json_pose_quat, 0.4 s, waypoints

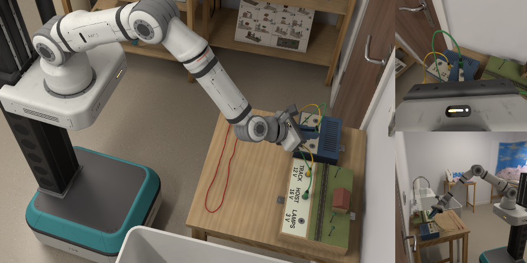R 827 27 114, 71 54 -44, 61 -80 -1, 10. Base. Camera 792 -867 1175, -20 58 -79, 94 33 0
{"arm": {"position": [0.827, 0.027, 0.114], "rotation": [0.171, -0.805, -0.270, -0.499], "gripper": 0.010}, "base": [0.000, 0.000, 0.000]}

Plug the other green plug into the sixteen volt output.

{"arm": {"position": [0.828, 0.027, 0.078], "gripper": 0.000}}
